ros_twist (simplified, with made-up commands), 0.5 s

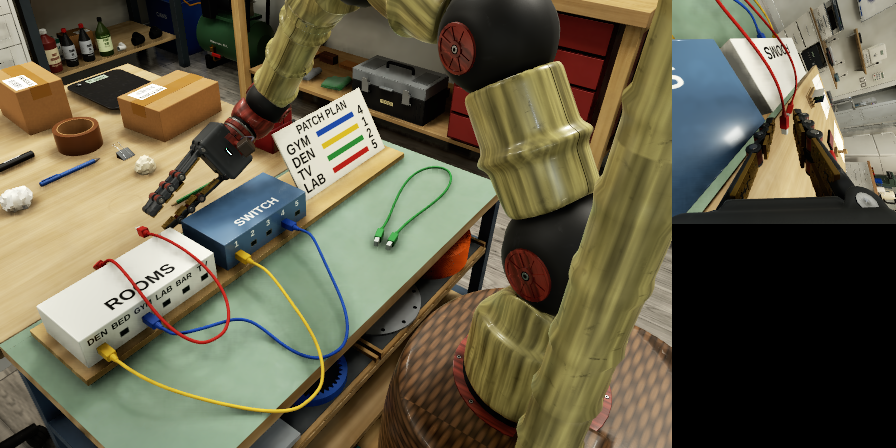R 675 28 82, 9 89 -44, 42 37 83, 29. Base. Camera -49 496 670, 48 -64 -60, -79 -61 0

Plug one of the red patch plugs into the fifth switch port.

twist: {linear: {x: -0.003, y: 0.055, z: -0.018}, angular: {x: -0.07, y: -0.06, z: -0.19}}
gripper: {position: 0.029}
cmd_vel: {linear: {x: 0.000, y: 0.000}, angular: {z: 0.000}}
